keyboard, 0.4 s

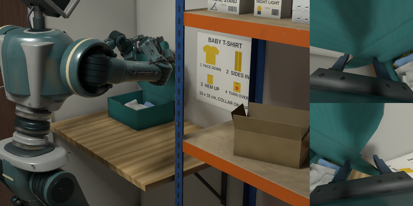R 76 515 2005, 53 67 52, 84 -45 -29, 70. L -74 511 2199, 47 64 61, 5 67 -74, 70. Base. Camera 754, 0 31 95, 100 1 0

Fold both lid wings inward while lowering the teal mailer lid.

R> a1 f2 s4 i5 e6 j5 x1 L> a5 k4 q7 l6
